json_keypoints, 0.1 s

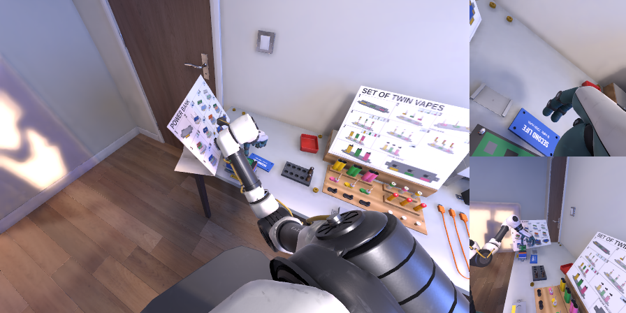R 457 -377 121, 0 -1 -100, 45 -89 1, 62, tips 15 8 124, 24 85 125, 6 85 125, -10 41 66, -21 39 59. Base. Head -32 47. Camera 76 -45 646, 55 -36 -75, -53 -85 2
{"arm": {"points": [456.8, -375.9, 240.5, 439.0, -340.3, 120.1, 475.7, -413.9, 120.9], "thumb": [15.0, 7.9, 124.2], "index": [23.7, 85.3, 125.3], "middle": [6.2, 85.0, 124.9], "ring": [-9.9, 40.7, 65.8], "little": [-21.5, 39.0, 59.3]}, "base": [0.0, 0.0, 0.000], "head": [-0.560, 0.820]}

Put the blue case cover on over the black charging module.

{"arm": {"points": [454.7, -425.0, 229.6, 438.2, -388.0, 109.4, 471.3, -463.4, 109.9], "thumb": [15.1, 7.5, 124.2], "index": [23.6, 85.7, 125.2], "middle": [6.2, 85.2, 124.9], "ring": [-9.9, 40.8, 65.5], "little": [-20.9, 38.9, 59.1]}, "head": [-0.559, 0.821]}
